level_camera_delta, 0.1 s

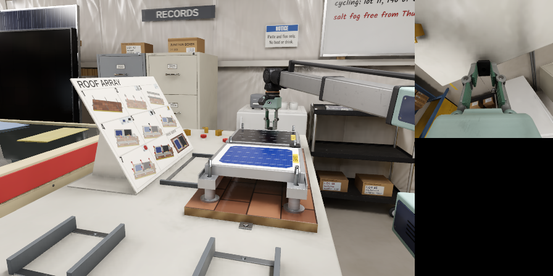R 294 240 1313, 0 100 0, -78 0 63, 25. Base. Camera 1157, 0 22 98, 100 0 0

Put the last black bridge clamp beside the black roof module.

R496460491500500500490
